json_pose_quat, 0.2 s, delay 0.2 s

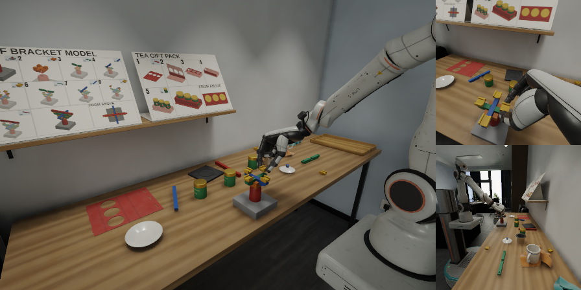R 512 49 169, -3 50 -86, 100 8 1, 10, tips 23 43 176, 22 86 178, 9 63 91, -14 60 81, -31 58 74. Base. Camera -29 634 536, 78 -52 -34, -56 -83 -1
{"arm": {"position": [0.512, 0.049, 0.169], "rotation": [0.190, -0.654, -0.709, -0.180], "gripper": 0.010, "thumb": [0.023, 0.043, 0.176], "index": [0.022, 0.086, 0.178], "middle": [0.009, 0.063, 0.091], "ring": [-0.014, 0.060, 0.081], "little": [-0.031, 0.058, 0.074]}, "base": [0.000, 0.000, 0.000]}

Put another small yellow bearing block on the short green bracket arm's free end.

{"arm": {"position": [0.512, 0.050, 0.162], "rotation": [0.184, -0.653, -0.712, -0.179], "gripper": 0.000, "thumb": [0.023, 0.048, 0.175], "index": [0.023, 0.081, 0.177], "middle": [0.009, 0.063, 0.092], "ring": [-0.015, 0.060, 0.081]}}
